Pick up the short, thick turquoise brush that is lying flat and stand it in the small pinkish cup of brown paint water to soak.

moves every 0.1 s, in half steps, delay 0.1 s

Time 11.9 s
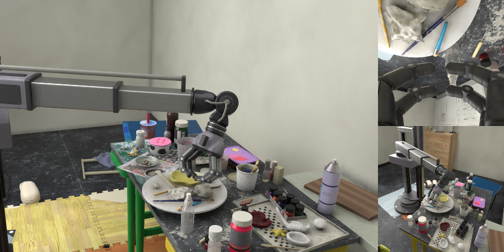C521 R511650542466587464581508443012t518486630i518514630m482514631r482486631e506597565

R500548500e504546502
R500536500e505540504
R500522500e505526504
hold
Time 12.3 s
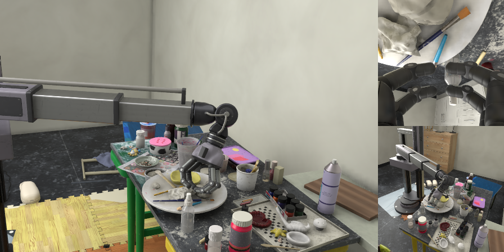C521 R511658542465586463581508442012t518486630i518514630m482514631r482486631e507605566

R500500500
hold
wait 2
R498500495499498502500
R498500490
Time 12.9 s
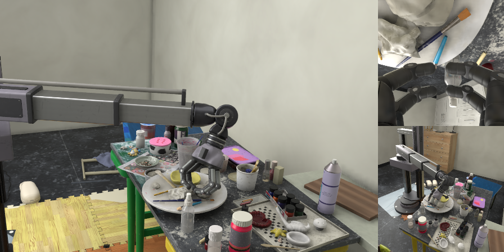C521 R510658541465586462582508443012t518486630i518514630m482514631r482486631e507605566

hold
hold
hold
R500504500
R500518500e498518499
